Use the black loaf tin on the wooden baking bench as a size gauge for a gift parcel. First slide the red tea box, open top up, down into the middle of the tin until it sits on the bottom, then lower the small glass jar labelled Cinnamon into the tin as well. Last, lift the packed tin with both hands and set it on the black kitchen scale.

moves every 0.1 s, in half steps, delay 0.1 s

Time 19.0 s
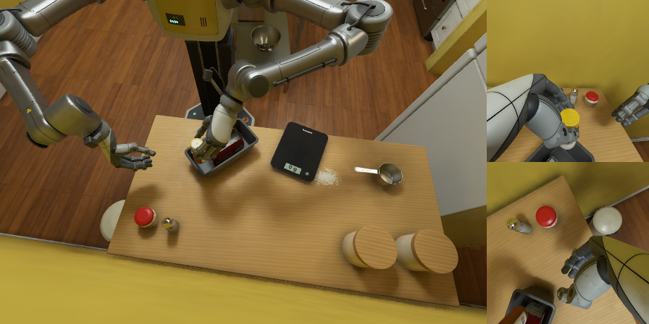C565 R423662327581557514451579463026t515529634i525571635m506572635r489572631e335605394 L463649333435576498497500600032t515474634i524427635m507424635r489431631e574596390

L499500504t500483496
Lt500483496
Lt500484496m499507498
Lt500484496
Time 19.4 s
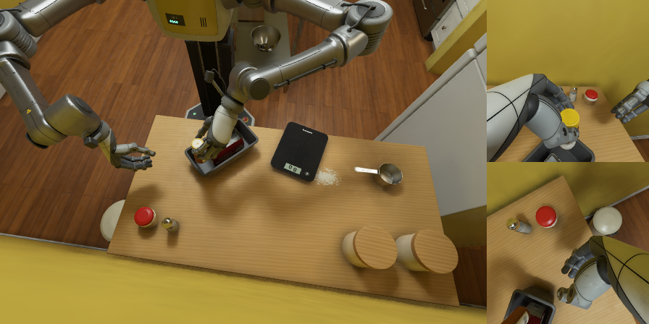C565 R423662327581557514451579463026t515529634i525571635m506572635r489572631e335605394 L463649333435576499498500600032t515474634i524426635m507424635r489431631e575596391

L497498500t500484496
L496498502t500483496
Lt500483496
L498496503t500483496
Lt500483496
